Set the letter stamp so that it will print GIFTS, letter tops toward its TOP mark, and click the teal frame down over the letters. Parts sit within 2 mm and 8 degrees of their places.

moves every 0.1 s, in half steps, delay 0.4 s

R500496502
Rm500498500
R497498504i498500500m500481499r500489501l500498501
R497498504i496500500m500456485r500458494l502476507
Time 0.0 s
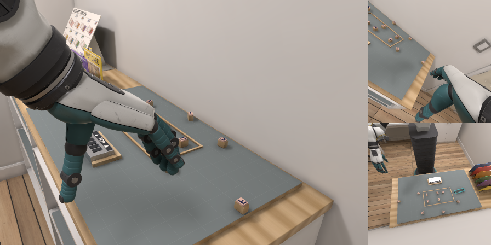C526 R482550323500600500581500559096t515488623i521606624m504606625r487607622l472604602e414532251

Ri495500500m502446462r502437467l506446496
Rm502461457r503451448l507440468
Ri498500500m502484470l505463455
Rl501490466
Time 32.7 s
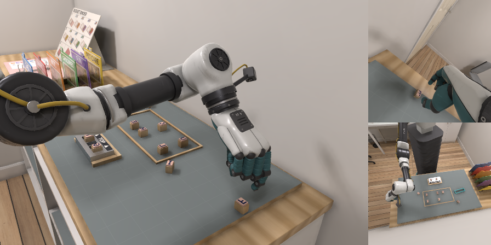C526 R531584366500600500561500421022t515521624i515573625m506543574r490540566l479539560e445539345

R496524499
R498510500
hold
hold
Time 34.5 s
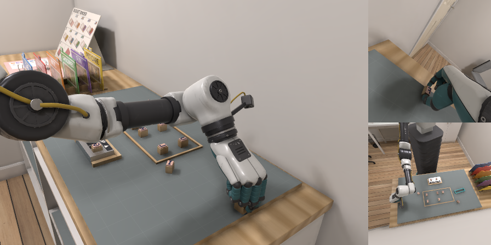C526 R532598366500600500561500421011t515528624i515565625m506543574r490540566l479539560e444540349

R496476499t502519494i503482494m500500497r500500497
R493458503500498500500t502519494m500500497r500500497l501500498
R488440510500492500500m500500497r500500497l500500498
R474434522500480500500m500500497r500500497l500500498
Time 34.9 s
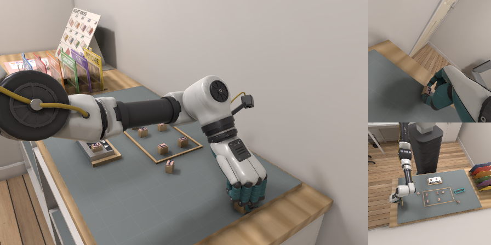C526 R532598366500600500561500421009t515529624i516563625m506543572r490540564l479539558e444540349

R455440539500464500500
R434456556500448500500m500500497r500501497l500501498
R418474567500434500500
R404490573500424500500
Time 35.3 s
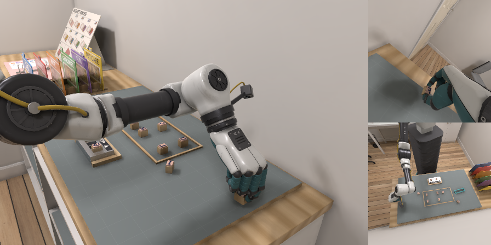C526 R531591367500600500563500422009t515529624i516563625m507543569r490540561l479539555e444540346

R392496575500418500500m500501498r499501499l500501498
R386498572500418502500
R385498568500418502500
R390498560502424500500m500501499r500501499
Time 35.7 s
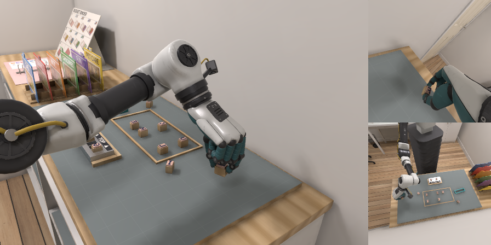C526 R519582377500600500585500448009t515529624i516563625m507544565r491541558l479540553e436548338

R402498550502434500500
R422498539502448500500
R446496529502464500500
R467498517500480502500
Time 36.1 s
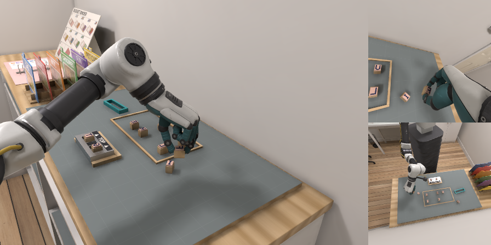C526 R497582392500600499600500504009t515529624i516563625m507545563r490542557l478541551e422557333

R485498508500490502500
hold
hold
Rt503519494r500501500
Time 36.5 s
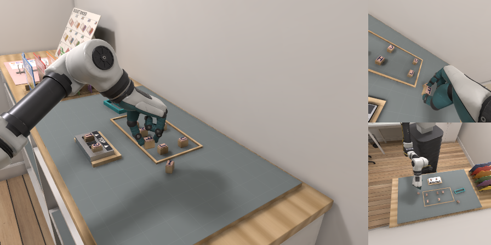C526 R481582401501600500591499541010t515529624i516563625m507545563r490542556l478541551e411561331

hold
R500498502
hold
hold
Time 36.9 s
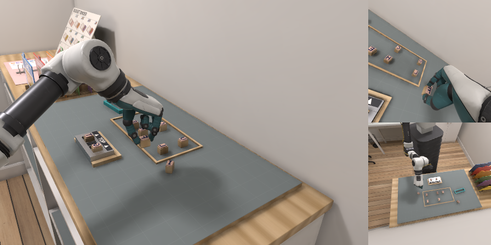C526 R479582401500600500589500545010t515529624i516563625m507545563r490542556l478541551e410561331

R498498502
hold
hold
hold
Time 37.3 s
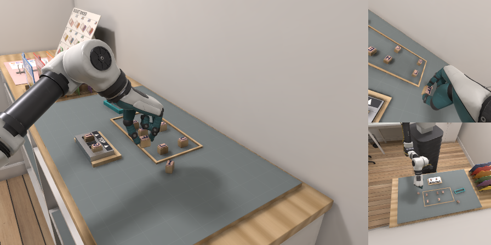C526 R479582402500600500590500545010t516529624i516563625m507545563r490543556l478541551e410561331

B497506505
B492517513
B486529521
B482538527
B479542530
B479541531
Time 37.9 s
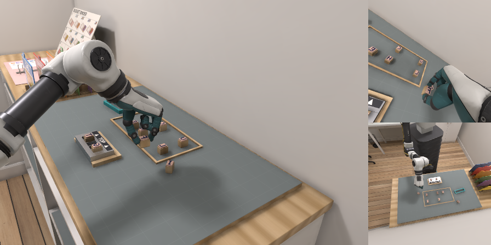C526 R478583403499600500589501545010t516529624i516563625m507545563r490543556l478541551e410561332

B482535527
B487526520
B493515511
hold
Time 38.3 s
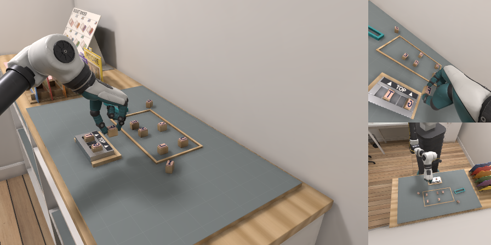C526 R454582415500600500585500552010t516529624i516563625m507545563r490543556l478541551e394561339

hold
hold
R498496502
hold
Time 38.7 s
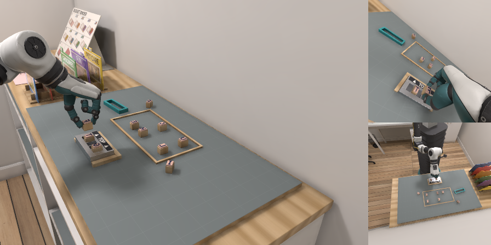C526 R440581421500600500582500557010t516529624i516563625m507545563r490543556l478541551e383561342

hold
hold
hold
hold
